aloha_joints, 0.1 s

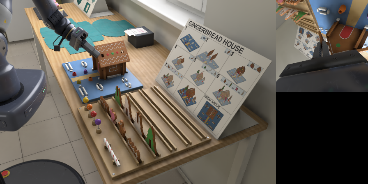R joints -74 43 110 -74 57 89, 332 296 123, 79 -19 -58, -37 61 -70, 6. Torso joints 521. Base. Camera 578 -691 620, -6 82 -57, 100 8 1
[-1.293, 0.759, 1.926, -1.299, 1.000, 1.550, 0.06, 0.521, 0.000, 0.000, 0.000]

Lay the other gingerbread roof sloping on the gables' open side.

[-1.304, 0.781, 1.910, -1.291, 1.007, 1.556, 0.06, 0.521, 0.000, 0.000, 0.000]
